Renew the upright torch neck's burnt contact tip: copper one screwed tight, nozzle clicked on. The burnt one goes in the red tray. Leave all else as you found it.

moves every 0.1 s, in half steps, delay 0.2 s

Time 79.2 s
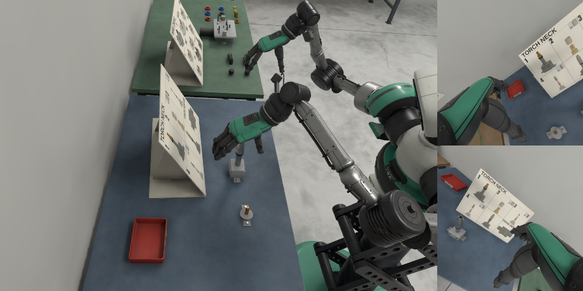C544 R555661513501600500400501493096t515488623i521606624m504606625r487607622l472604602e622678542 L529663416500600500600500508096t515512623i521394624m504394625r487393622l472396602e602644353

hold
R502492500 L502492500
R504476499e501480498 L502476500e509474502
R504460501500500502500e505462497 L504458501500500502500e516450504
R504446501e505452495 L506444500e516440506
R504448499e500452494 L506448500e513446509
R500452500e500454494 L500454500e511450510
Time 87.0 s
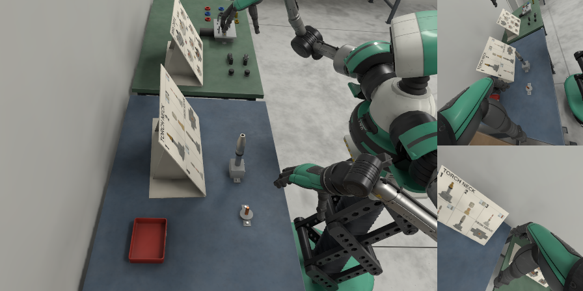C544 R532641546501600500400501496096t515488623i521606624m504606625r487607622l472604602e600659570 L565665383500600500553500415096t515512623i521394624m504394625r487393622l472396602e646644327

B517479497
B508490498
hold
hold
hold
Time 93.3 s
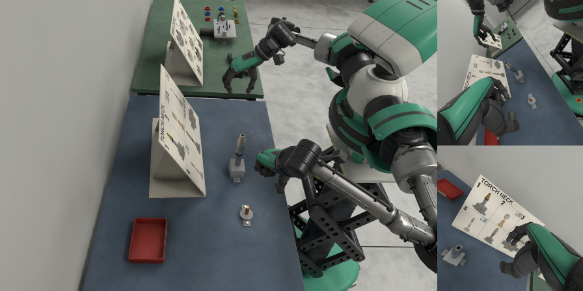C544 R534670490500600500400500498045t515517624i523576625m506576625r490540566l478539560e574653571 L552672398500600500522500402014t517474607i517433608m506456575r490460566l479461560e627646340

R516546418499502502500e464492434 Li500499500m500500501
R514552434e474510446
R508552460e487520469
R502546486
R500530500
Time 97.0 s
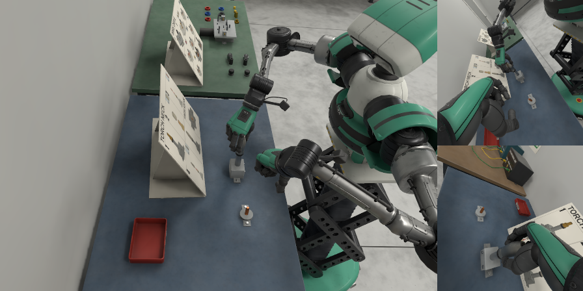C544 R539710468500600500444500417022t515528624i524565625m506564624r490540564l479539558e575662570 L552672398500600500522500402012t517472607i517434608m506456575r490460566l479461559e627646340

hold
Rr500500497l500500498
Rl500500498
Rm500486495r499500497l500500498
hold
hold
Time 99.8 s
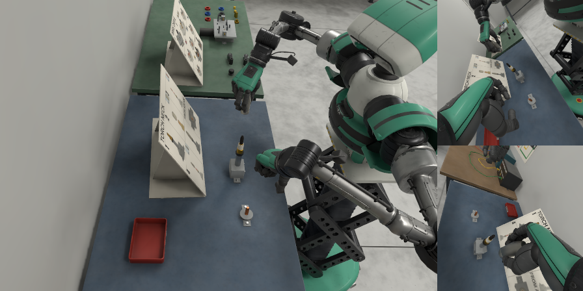C544 R540679487499600500444500417020t514530624i523565625m505564625r490543556l478542551e586650583 L552672398500600500522500402012t517472607i517434608m506456575r490460566l479461559e627645340

R505500604 L487512558500526500500
R506500604 L484516576500534500500
R504498603 L483516584500538500500
R504498601 L483518584500538500500
R505498595 L486518583500538500500
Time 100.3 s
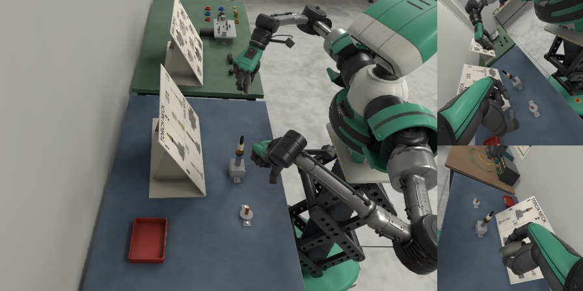C544 R542678514499600500444499417020t514530624i523565625m505564625r490543556l478542551e611648595 L550675409500600500504500400012t517472607i517434608m506456575r490460566l479461559e615648342

R506498582 L487518581500538500500
R504498564 L485518580500538500500e417512551
R503498546 L484516582500538500500
R501500524 L484516582502538501500
L484518582502538501500
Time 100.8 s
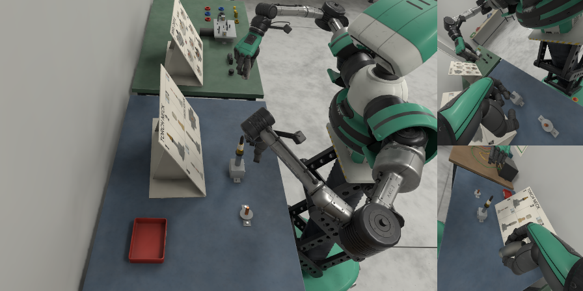C544 R544678537500600500444500417020t514530624i523565625m505564625r490543556l478542551e628644597 L546680431501600500468500405012t517472607i517434608m506456575r490460566l479461559e591654354

L484518582499536502500
L485518580499536502500
R502498501 L488516573502538501500
L490516563502538501500e457498573
L490518556499528502500
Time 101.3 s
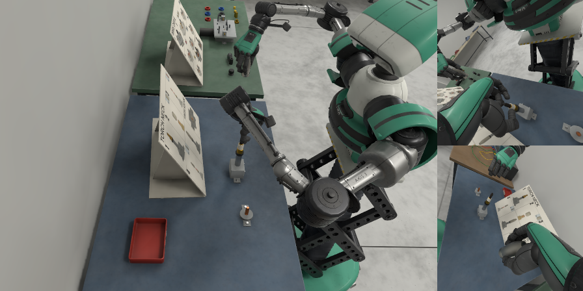C544 R544678540500600500444500417020t514530624i523565625m505564625r490543556l478542551e629644597 L541685453500600499438500422012t517472607i517434608m506456575r490460566l479461559e572657374

L491524550499518502500
L494532532502510501500
L498536514
L499524502
hold
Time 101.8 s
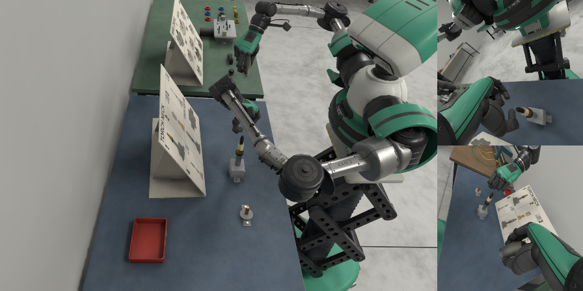C544 R544678540500600500444500417020t514530624i523565625m505564625r490543556l478542551e629644597 L539691467500600500421500438012t517472607i517434608m506456575r490460566l479461559e564658390

hold
L502498501
Rt503530488i499484495 L502500501500502500500
Rt502526490i499486495m501488494 L500502500500512500500
Rt502523492i498487496m501489495 L500504500500526500500
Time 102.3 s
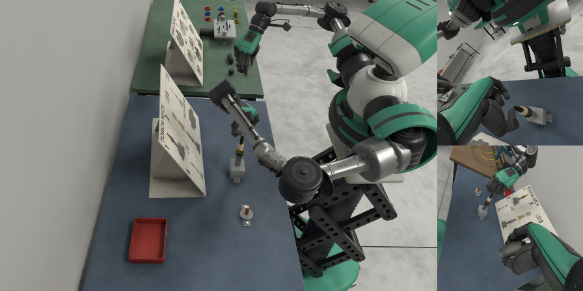C544 R544678540500600500444500417020t514530624i523565625m505564625r490543556l478542551e629644597 L539694468500600500421500438012t517472607i517434608m506456575r490460566l479461559e565660390

Rt503522493i498489497m501490496 L499506502498544499500
Rt503520494m500490496 L499510502497556501500e484486550
Rt503520494i498490497m500491496 L500512504499562502500e485466548
R500498500t504519494 L501512503500564500500e486452546
Ri498491497 L502512501500564500500e488446547
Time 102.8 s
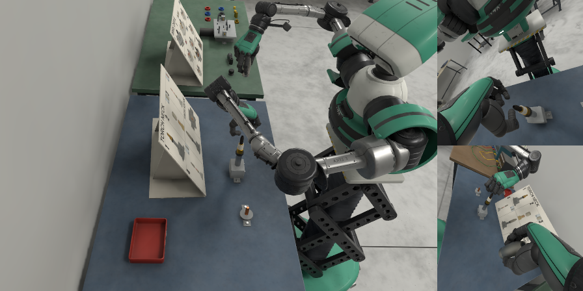C544 R544678540500600500444500417021t513529624i524564625m507565625r490543556l478542551e629644597 L539696468500600500407500464012t517472607i517434608m506456575r490460566l479461559e562659397

Rm499492497 L500516500498562499500e491448548
L500518500499562502500e494452547
Rt503518494 L503520499500562500500e499468539
Rt503518495 L503518499500558500500e501472535
L503516499500552500500e501478529
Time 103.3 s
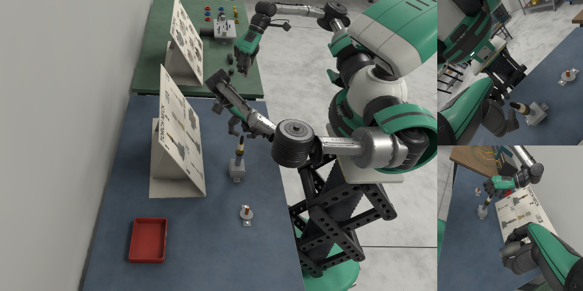C544 R544678540500600500444500417021t514529624i524565625m506564624r490543556l478542551e629644597 L539700468500600500402500521012t517472607i517434608m506456575r490460566l479461559e560646409

L503512499500540500500
L500508500499528502500
L500504500499514502500
L500502500500506500500
hold
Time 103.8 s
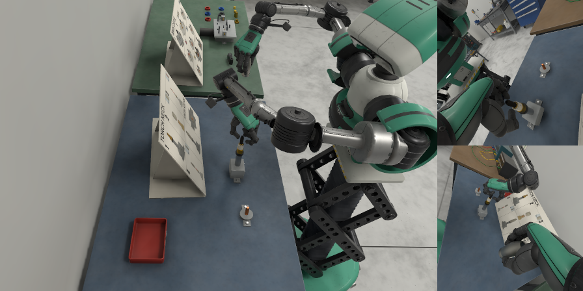C544 R544678540500600500444500417021t514529624i523565625m506564624r490543556l478542551e629644597 L539704468500600500420500559012t517472607i517434608m506456575r490460566l479461559e560642416

hold
L502494496500498500500t500497500i500503500
L502490496t500495500i500505500
L502492496500498500500
L501496498i501505500
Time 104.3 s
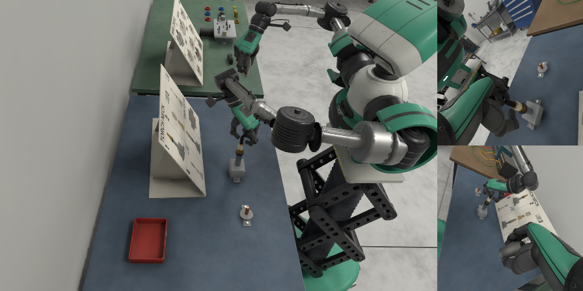C544 R544678540500600500444500417021t514529624i523565625m506564624r490543556l478542551e629644597 L539704468500600500421500561011t517472607i517434608m506456575r490460566l479461559e560642416

L500498500500498500500i501505500
Lt501498500i501505500
Lt500497500i500505500
L501500498500498500500t500498500i499500500
Lt501492495i502508495m500500498r500500499l500500499
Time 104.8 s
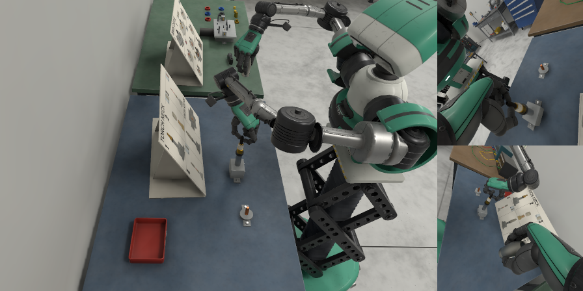C544 R544678540500600500444500417021t514529624i523565625m506564624r490543556l478542551e629644597 L539703468500600500420500560002t517467607i519442608m506456575r490460566l479461559e560642415

L500500500500498500500t503483489i504517488m500500497r500500497l500500497
L500500500500494500500t504477483i505522483m500500497
L501498498500490500500t503478485m500500497r500500497l501500497
L500498500500484500500t504476484i505523483m500500497r500500497
L500498500500478500500m500500497r500500497l501499498
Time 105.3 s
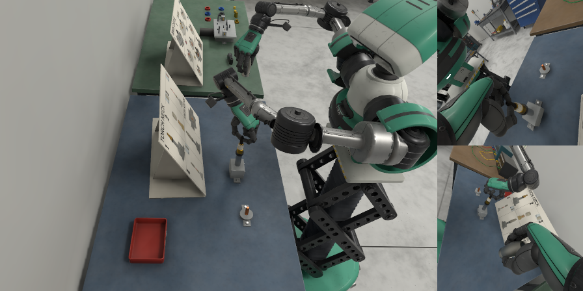C544 R544678540500600500444500417021t514529624i523565625m506564624r490543556l478542551e629644597 L539703468500600500418500557000t517465606i519443607m506456572r490460563l479461557e560642415

L500500500502472501500m500500497r500500497l500499498
L500500500502466501500e501498481
L500500500500460500500m500500497r500499497l500500498
L500500500500454500500
L500500500500444500500t507476483m500500497l500499498
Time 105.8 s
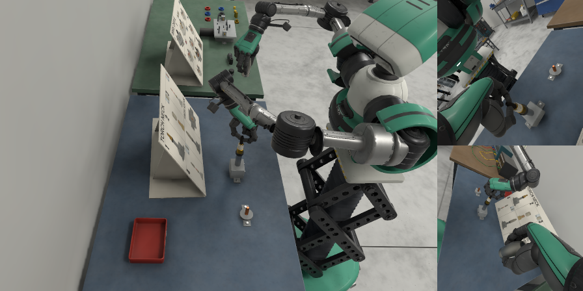C544 R544678540500600500444500417021t514529624i523565625m506564624r490543556l478542551e629644597 L539703468500600500406500535000t515465606i519444608m507456567r491460559l479460553e560643412

L497500501501434503500r499499499e504502452
L497500501501412503500
L498500499502392501500m500499499r499498499e518498408
L496500498502382501500
L498500495502380501500e538484395
